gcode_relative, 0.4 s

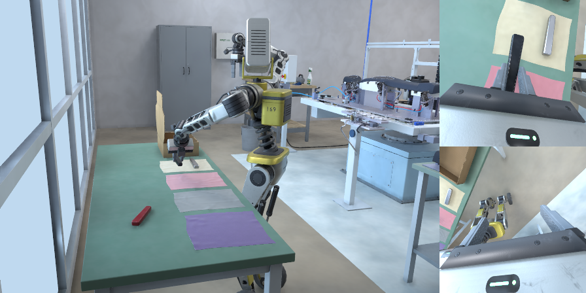R 268 -301 431, 0 0 -100, 0 -100 0, 110. L 287 358 83, 40 -47 -79, -77 -64 0, 24. Base. Camera -593 1847 580, 40 -88 -25, -91 -41 2

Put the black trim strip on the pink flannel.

T2 G91 G1 X-74.5 Y6.5 Z-10.3 A0.0 B0.0 C0.0 S14.2
